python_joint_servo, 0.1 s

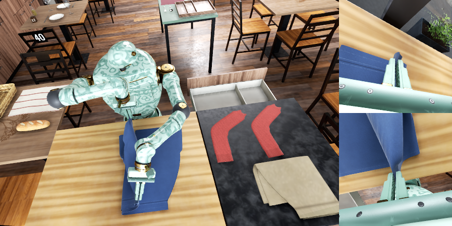R joints 137 11 -86 108 -97 111 -119, 398 13 978, 0 -1 -100, 1 -100 1, 5. L joints 106 14 -77 60 80 -67 77, 807 51 907, 67 -27 -69, 1 -93 37, 5. Torso joints 147. Base. Camera 1150 228 1780, -68 0 -74, 9 99 -9
right.servo_j([2.385, 0.197, -1.496, 1.881, -1.696, 1.937, -2.071])
right.gripper.move(0.005)
left.servo_j([1.846, 0.240, -1.347, 1.044, 1.389, -1.166, 1.342])
left.gripper.move(0.005)
torso.move(0.147)
base.move(0.000, 0.000, 0.000)

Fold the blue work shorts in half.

right.gripper.move(0.003)
left.servo_j([1.848, 0.196, -1.347, 1.009, 1.376, -1.163, 1.353])
left.gripper.move(0.002)
base.move(0.000, 0.014, 0.000)
